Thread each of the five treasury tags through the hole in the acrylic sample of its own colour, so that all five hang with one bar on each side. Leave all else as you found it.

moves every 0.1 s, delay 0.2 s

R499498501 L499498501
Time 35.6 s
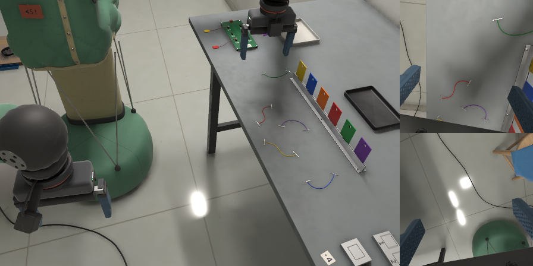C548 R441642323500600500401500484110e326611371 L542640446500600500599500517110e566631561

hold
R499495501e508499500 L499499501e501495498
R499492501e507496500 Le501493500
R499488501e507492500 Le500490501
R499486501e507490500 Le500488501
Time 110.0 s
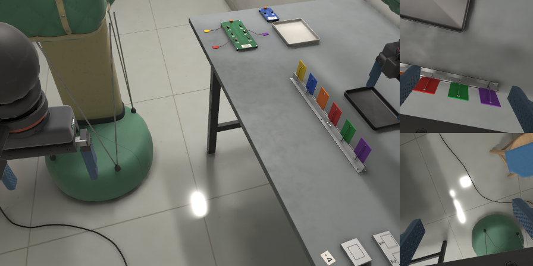C548 R441612323500600500401500484110e325580371 L608639400500600500528500404110e569570521

hold
hold
hold
hold
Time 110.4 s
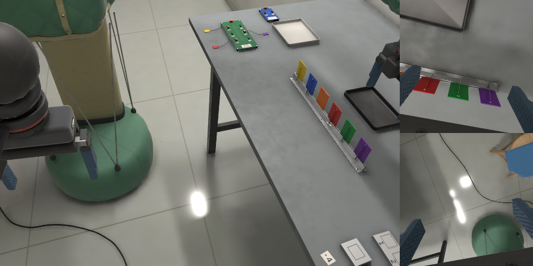C548 R441612323500600500401500484110e325580371 L608639400500600500528500404110e569570521

hold
hold
hold
hold
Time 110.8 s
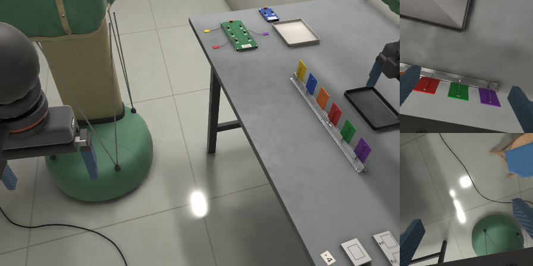C548 R441612323500600500401500484110e325580371 L608639400500600500528500404110e569570521

hold
hold
hold
hold
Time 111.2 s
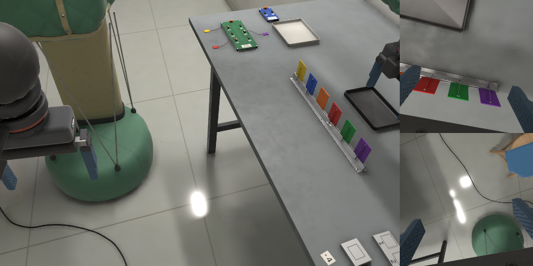C548 R441612323500600500401500484110e325580371 L608639400500600500528500404110e569570521

done
